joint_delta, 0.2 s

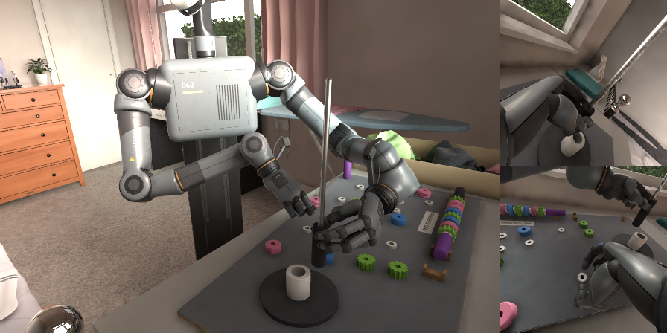R joints 26 11 -71 113 2 -79 85, 373 191 63, -15 40 -91, 98 16 -9, 17, tips 17 23 107, 26 69 109, 6 44 75, -13 40 67. L joints 25 39 -15 90 102 -51 21, 637 123 163, -17 -93 -32, -98 17 1, 20, tips 16 -29 123, 25 -65 125, 6 -66 124, -14 -43 56. Torso joints 610. Base. Camera 1114 -111 489, -92 20 -34, 23 97 -5

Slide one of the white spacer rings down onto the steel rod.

R501499503466502532496501t500501500i500500500m500500500r500500500 L494504473539463527541485t507459479i498523491m500522490r500500500 B500500500
